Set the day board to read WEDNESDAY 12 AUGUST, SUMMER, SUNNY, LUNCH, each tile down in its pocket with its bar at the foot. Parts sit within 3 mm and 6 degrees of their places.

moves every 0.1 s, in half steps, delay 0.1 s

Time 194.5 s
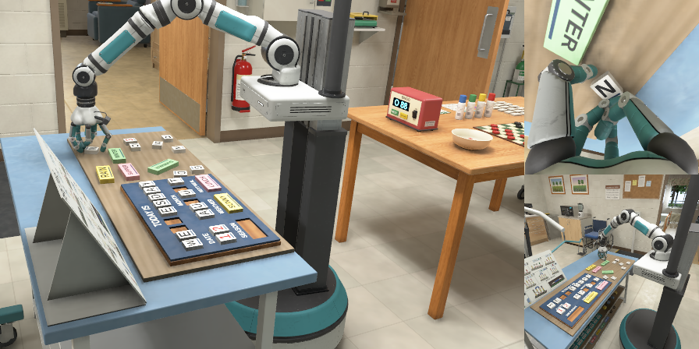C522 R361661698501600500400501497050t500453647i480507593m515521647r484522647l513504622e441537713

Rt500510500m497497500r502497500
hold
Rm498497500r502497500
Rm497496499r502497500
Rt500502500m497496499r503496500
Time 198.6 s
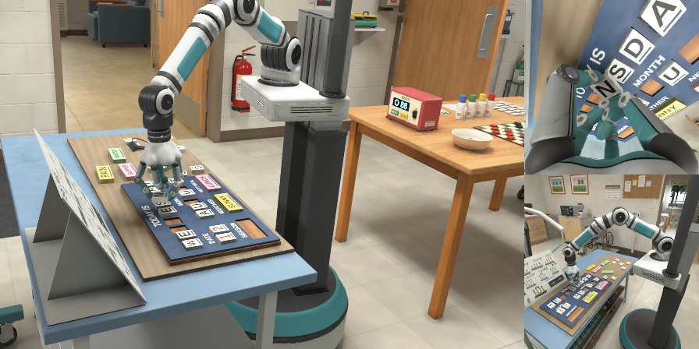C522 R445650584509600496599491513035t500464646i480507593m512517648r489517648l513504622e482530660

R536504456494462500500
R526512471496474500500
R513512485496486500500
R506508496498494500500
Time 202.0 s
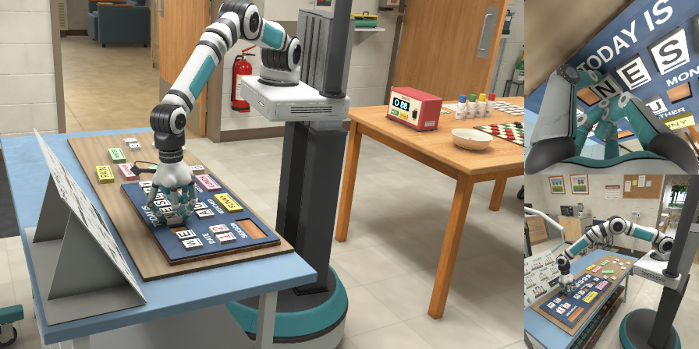C522 R453657572508600498589494546035t500464646i480507593m512517648r489517648l513504622e485541652

R506500502501500510500
R502500502500500504500t500499501r501497498
Rr500497498
Rt500501501m498493497r500496498
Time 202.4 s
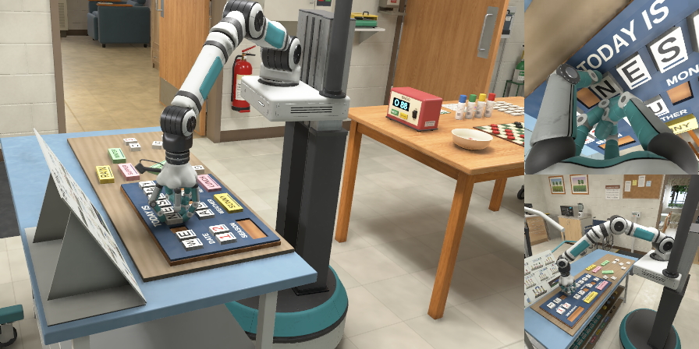C522 R454658572500600500589500546036t500462647i480507593m512516648r489516648l513504622e488540652

Rt500504500m498495498r500495497
Rt500507498r501494497
Rt500491500m502503500r496502500
R500500502500500500500t500492499m503503500r496502500
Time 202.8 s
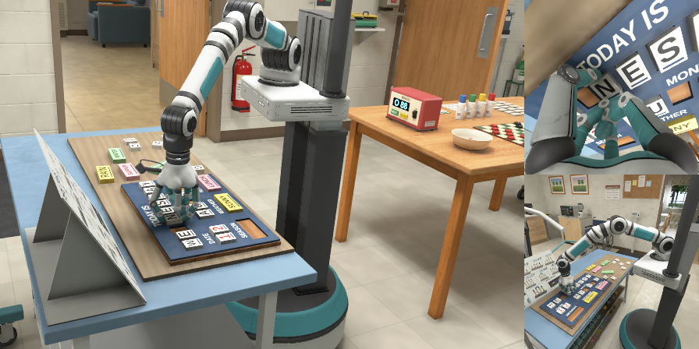C522 R454658572500600500589500546036t500461648i480507593m511516647r488515646l513504622e488540652

Rt500492499m503503500r496503500
Rt500491498m503503499r497503499
Rt500493500m504503500r498505500
Rt500498501m505503501r500503501
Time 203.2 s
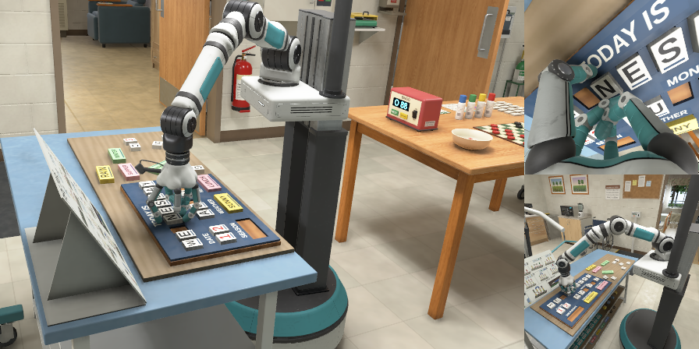C522 R454658572500600500589500546047t500451646i480507593m513518646r484519646l513504622e488540652

Rt500502501m505505502r501501501
Rm504505502
Rm501503502r502499501
R502498502m498500501r501499500
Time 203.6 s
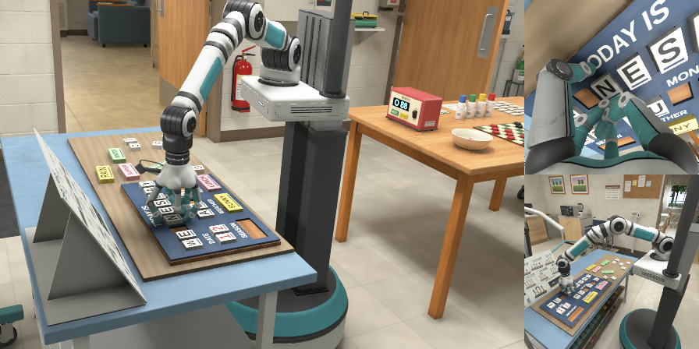C522 R454658572500600500589500546053t500450647i480507593m517521647r485521647l513504622e488540652

Rm495498500
Rm494499500
Rm494499500
R502496502m497500500r499501500
R500488504m500501501
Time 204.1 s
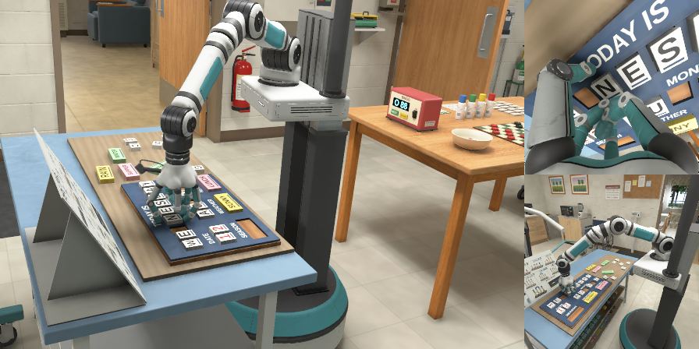C522 R454658572500600500589500546049t500450647i480507593m511520647r485520647l513504622e488540652

R499476510500502500500m504501500
R494466532500512500500t500502500m504501500
R485464561500524500500m503501499
R477476595500536500500
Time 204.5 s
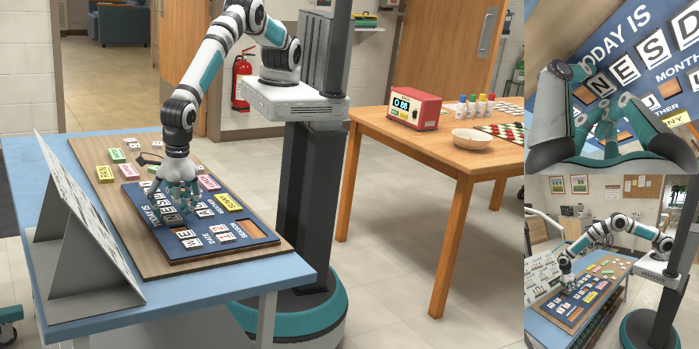C522 R453653576500600500591500540051t500451647i480507593m514520647r485521647l513504622e488536654

R471490622500546500500
R467496634500550500500t500501500
R467496634500550500500
R467498634502550500500
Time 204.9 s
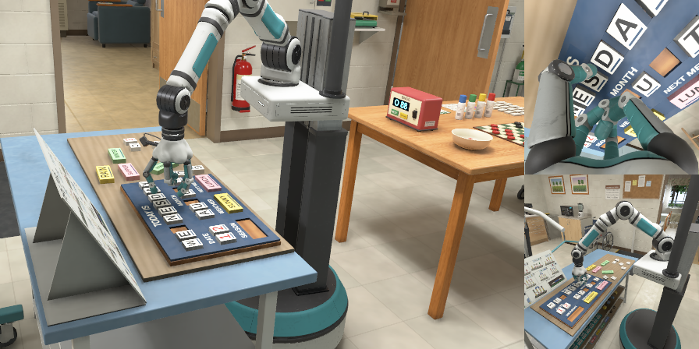C522 R446651601500600499600500508050t500452647i480507593m515521647r485521647l513504622e485521665

R467498634502552500500
R467498634502552500500
R467498634502552500500
R467498634502550500500
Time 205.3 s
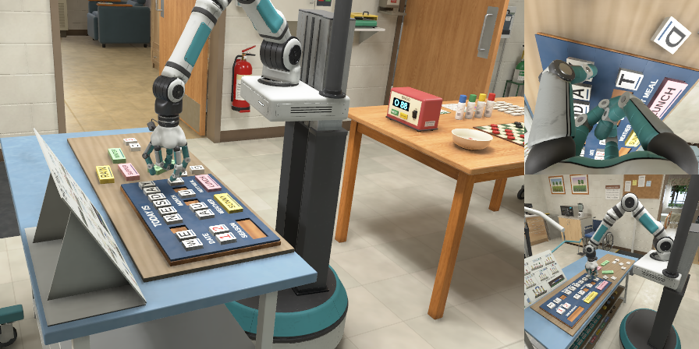C522 R439651630500600499595499470050t500453647i480507593m515521647r485521647l513504622e481510678

R467498634502550500500
R467498634502550500500
R467498634502552502500
R467498634500552502500
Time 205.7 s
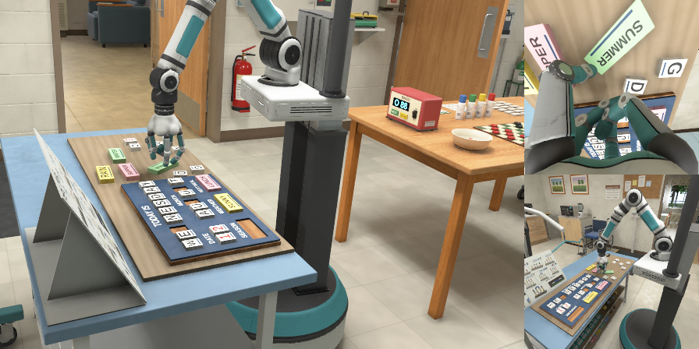C522 R431651662500600500574500433050t500453647i480507593m515521647r485521647l513504622e476503695

R467498634500550500500
R467498634502550500500
R467498632502552500500
R467500630502550500500
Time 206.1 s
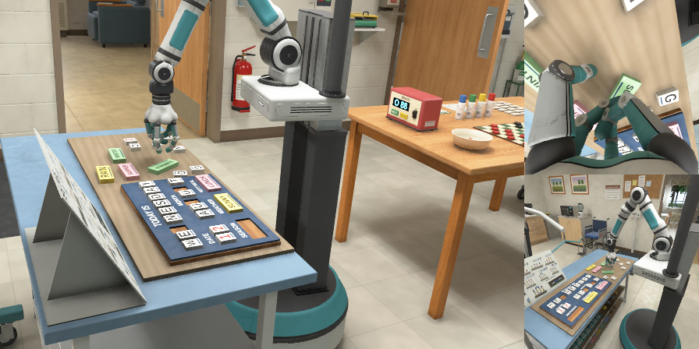C522 R425651687500600499548499412050t500453647i480507593m515521647r485521647l513504622e473501706

R467500626502548500500
R472500612502542502500
R477504593502534502500
R484514569502526500500
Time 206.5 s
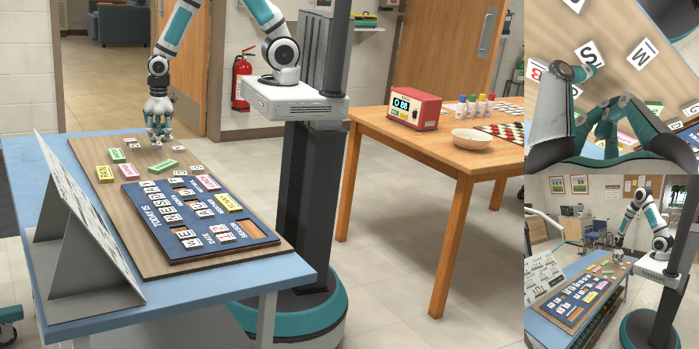C522 R418651712500600499517499401050t500453647i480507593m515521647r485521647l513504622e470501719

R487524549502518500500
R491520527502510500500
R499510512
hold
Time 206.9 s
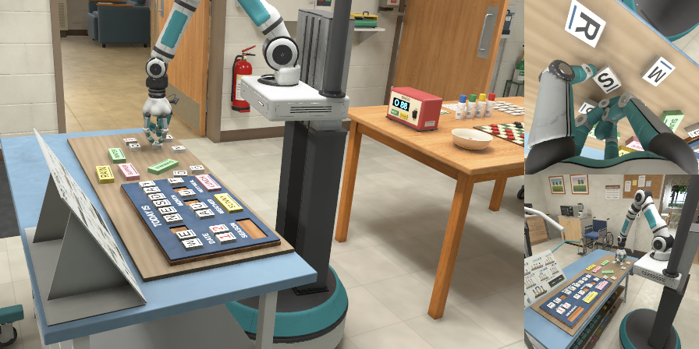C522 R416656720501600500505500400050t500453647i480507593m515521647r485521647l513504622e465504724

hold
R500498502
hold
hold
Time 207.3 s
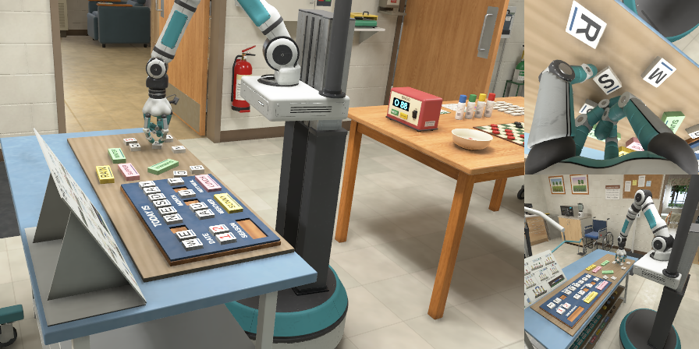C522 R416656721500600500505500400050t500453647i480507593m515521647r485521647l513504622e465504724

hold
hold
hold
R502500500
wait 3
R500510500500504500500
R500522500500506500500
R502526500
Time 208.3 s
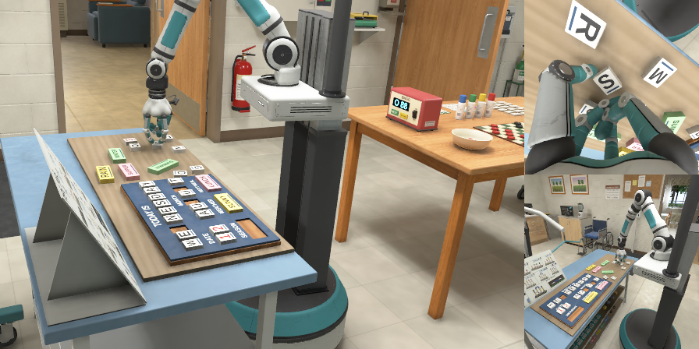C522 R416657721500600500504500400050t500453647i480507593m515521647r485521647l513504622e464504724

R502520502500502502500
R500512502
hold
hold
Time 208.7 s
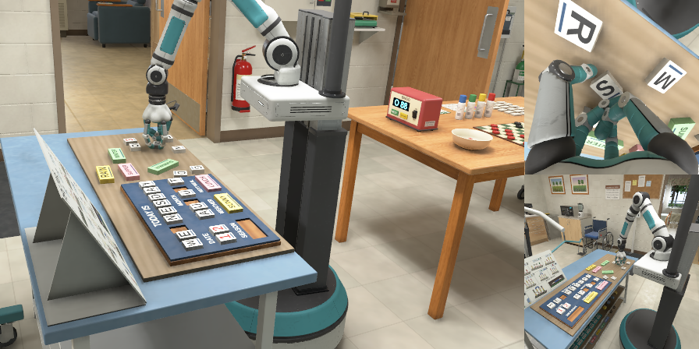C522 R416661721500600500502500400050t500453647i480507593m515521647r485521647l513504622e461507723

R502498500
hold
hold
Rt500511499m498497500r503497500
hold
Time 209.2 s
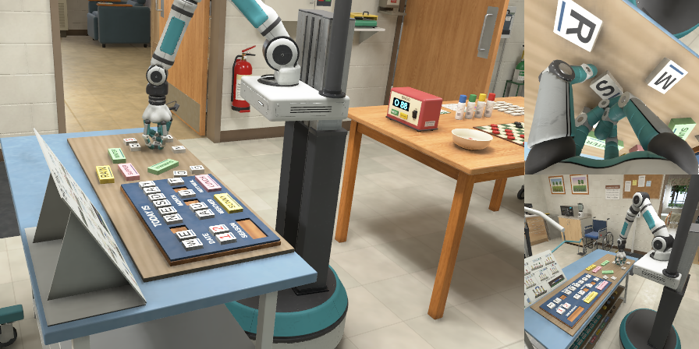C522 R416661720500600500502500400050t500453647i480507593m515521647r485521647l513504622e461507723

Rm498497500r502497500
Rm497496500r503496499
Rt500502500r503496499
Rt500504499m498496500r502496500
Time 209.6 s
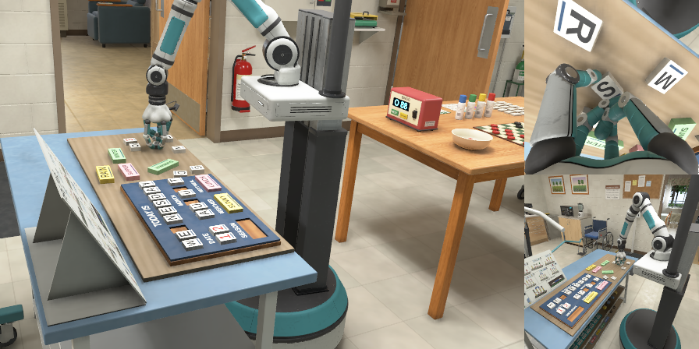C522 R416661720500600500502500400038t500462647i480507593m513518647r488518647l513504622e461507723

Rt500507499m498496500r501496500
Rt500509498m498495499r501495499
Rt500510497m497493497r502493498
Rt500511496m497492496r502491496
Rt500510496
hold
R500498502
R502488502
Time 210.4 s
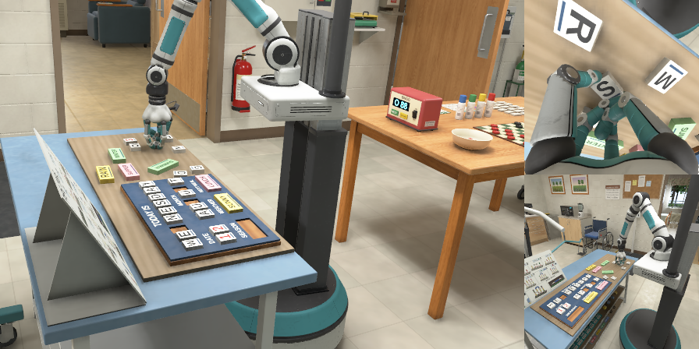C522 R416661720500600500502500400035t500463647i480507593m511516648r488516648l513504622e461507723

R504476496498496500500
R511456475498486498500
R519442451500472498500
R532450420500452498500
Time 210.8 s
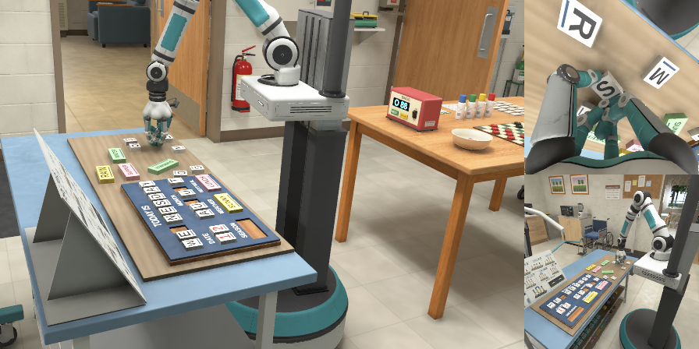C522 R417655717500600500509500400035t500463647i480507593m511516648r488516648l513504622e468502721

R542470396498436496500
R548488381496428496500
R547496377494424496500
R547500377494424496500
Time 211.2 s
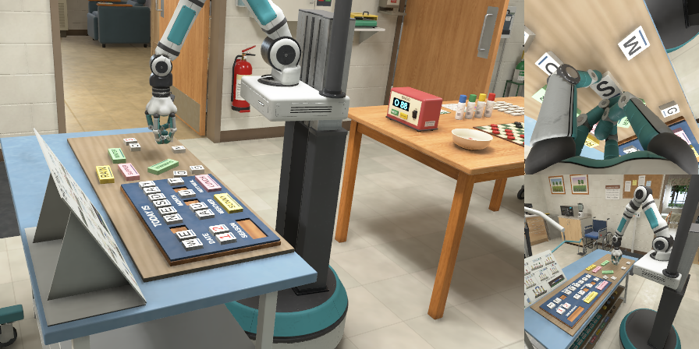C522 R426649694502600499553498415035t500463647i480507593m511516648r488516648l513504622e474499710

R548500379494426496500
R548500379494426496500
R547498377492424498500
R547498377492424498500
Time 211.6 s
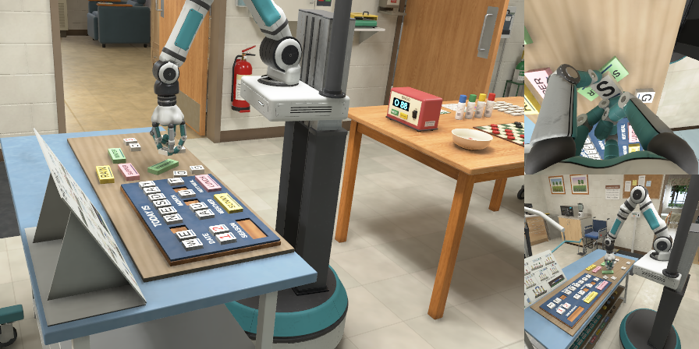C522 R434649671505600499586495450035t500463647i480507593m511516648r488516648l513504622e477500701

R548500379492426496500
R546500383492428496500
R542498388490432499500
R537498402490440499500
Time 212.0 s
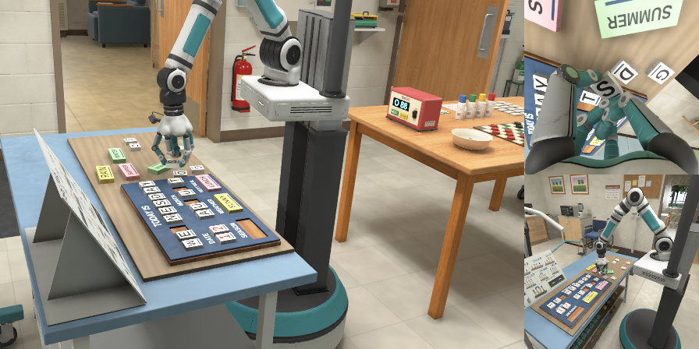C522 R444649645508600498600492503035t500463647i480507593m511516648r488516648l513504622e481504688

R532502420492450498500
R523508441494464498500
R516514461496476500500
R507512480496486500500
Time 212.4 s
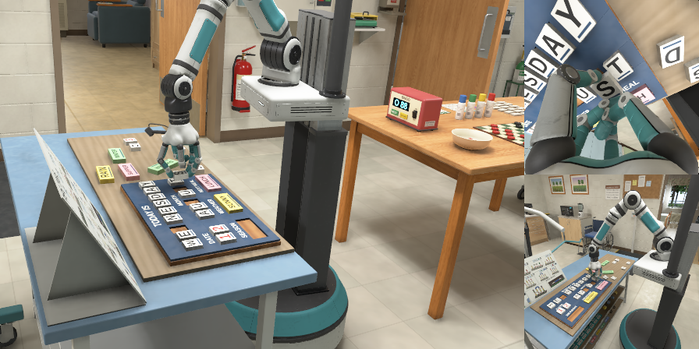C522 R452651626510599496591492541035t500463647i480507593m511516648r488516648l513504622e484509679

R504508492
R502502498
hold
hold
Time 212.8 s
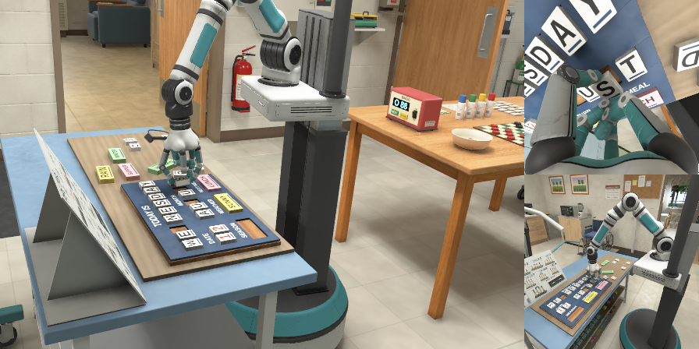C522 R452652624510599496589493545035t500463647i480507593m511516648r488516648l513504622e483510677

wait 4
R500498504
hold
hold
hold
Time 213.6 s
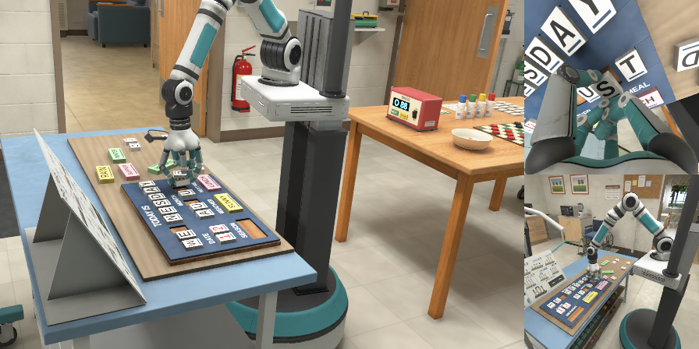C522 R452653624510599495589493545035t500463647i480507593m511516648r488516648l513504622e483510678

R502508502498498500500
R502518502498496500500
R502520502
R500514502
R498506502
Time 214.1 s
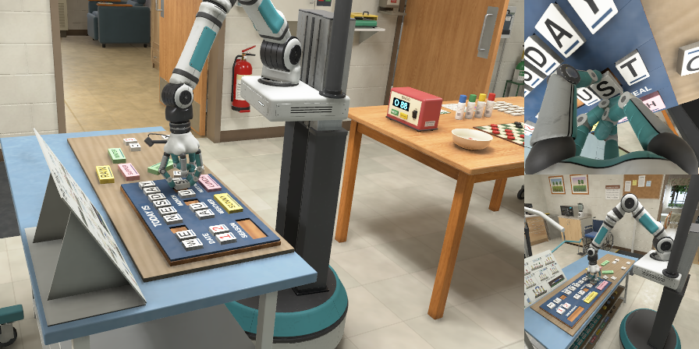C522 R452656624510599495588493547035t500463647i480507593m511516648r488516648l513504622e482511676

R496502504
R498500502502500508500
R502502502505500514500
R506502500507500514500
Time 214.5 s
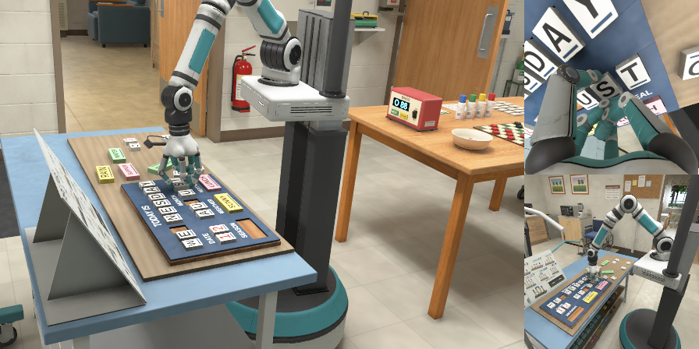C522 R452657624507600496588496547035t500463647i480507593m511516648r488516648l513504622e483512675

R506502500507500512500
hold
Rt500501500m500498499r502498498
Rr503497498
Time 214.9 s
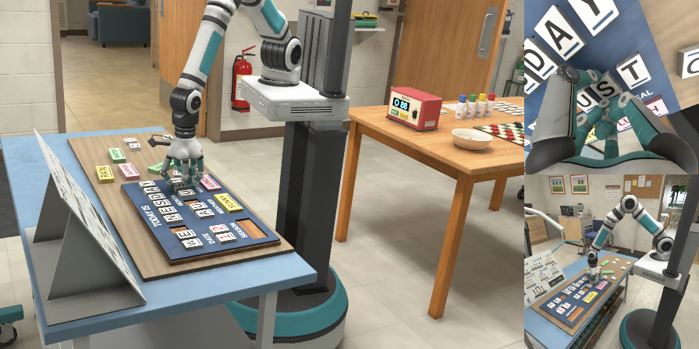C522 R452658624500600500589500546035t500463647i480507593m511516648r488516648l513504622e485512674

Rt500503499r504497497
Rt500506498r504496497
Rt500508497r503495497
Rt500492499m502503500r497503500
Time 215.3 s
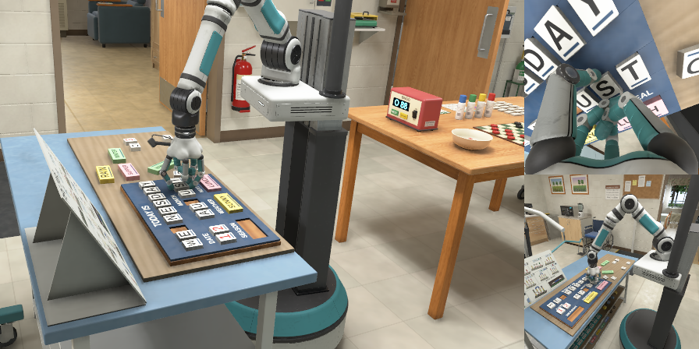C522 R452658624501600500589500546035t500462647i480507593m511516647r490516646l513504622e485512674

hold
Rt500490499
Rt500492500m503503499r497504500
Rt500496501m503503500
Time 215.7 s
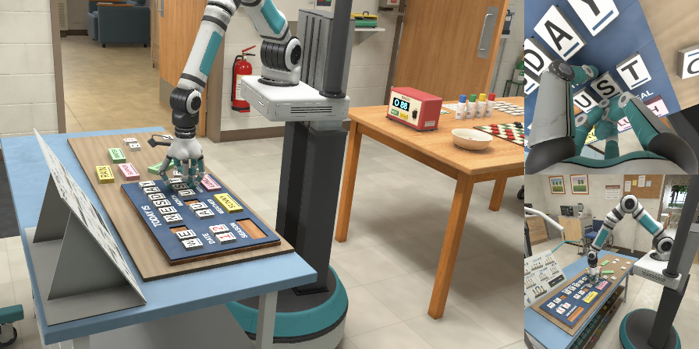C522 R452658624501600500589500546044t500454646i480507593m512518647r488518646l513504622e485512674

Rt500500501m503504500
Rt500502500m502502500
Rt500503500r499500500
hold
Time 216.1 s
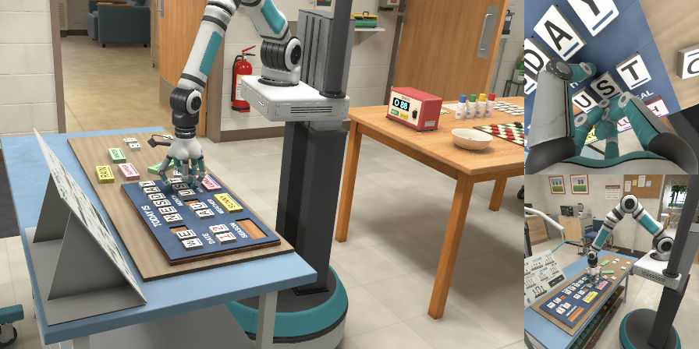C522 R452658624501600500589500546051t500452646i480507593m516522646r486521646l513504622e485512674

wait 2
R500488504
R503476510
R506466530500502500500
R509466556500504500500
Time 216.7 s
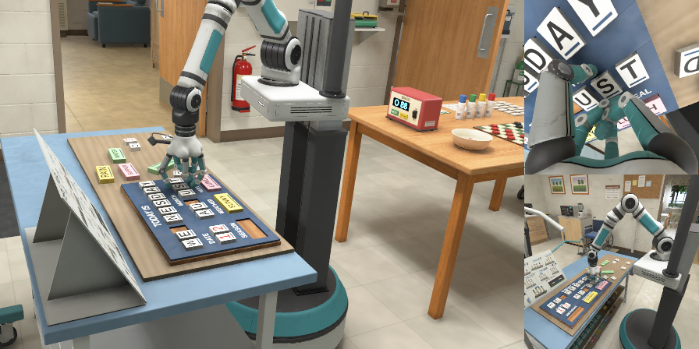C522 R452656625500600500589500546051t500453647i480507593m516522646r485521646l513504622e485510675

R515476589500508500500
R518490615500510500500
R521498625502510500500
R521500621502510500500
